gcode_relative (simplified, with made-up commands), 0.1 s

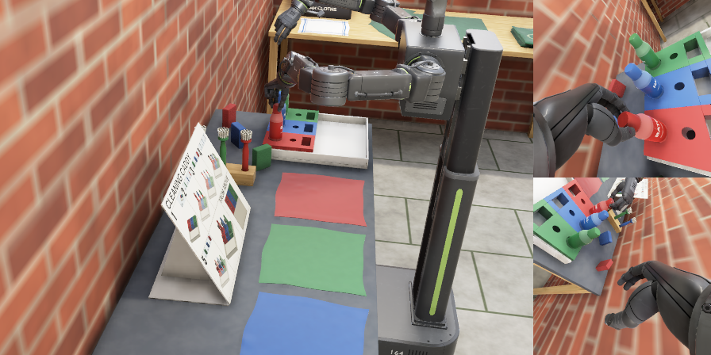R 546 -365 272, 40 -13 -91, 32 95 0, 50, tips 12 8 104, 20 71 106, 6 71 105, -8 34 55, -18 32 50. L 505 30 169, 8 5 -100, -59 81 -1, 19, tips 13 -22 104, 20 -55 105, 4 -53 105, -8 -37 47, -18 -35 43. Base. Camera 292 1920 996, 11 -86 -50, -99 -15 4

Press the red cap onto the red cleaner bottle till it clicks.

T1 G91 G1 X0.0 Y0.0 Z0.0 A0.0 B0.0 C0.0 S50.4
T2 G91 G1 X-0.8 Y0.5 Z0.3 A0.0 B0.0 C0.0 S4.4
